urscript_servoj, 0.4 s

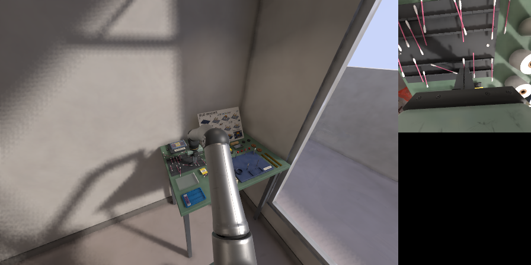R joints 20 53 13 72 -13 56 -5, 665 -144 39, 0 0 -100, -1 -100 0, 1. Torso joints 535. Base. Camera 14 113 719, 77 -35 -53, -41 -91 0
servoj([0.3528, 0.9303, 0.2245, 1.2589, -0.2230, 0.9775, -0.0832])
rq_move(253)
set_torso([0.535])
set_base([0.000, 0.000, 0.0000])

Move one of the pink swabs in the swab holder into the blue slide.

servoj([0.3609, 0.7255, 0.2559, 1.6357, -0.2344, 0.8084, -0.0122])
rq_move(254)
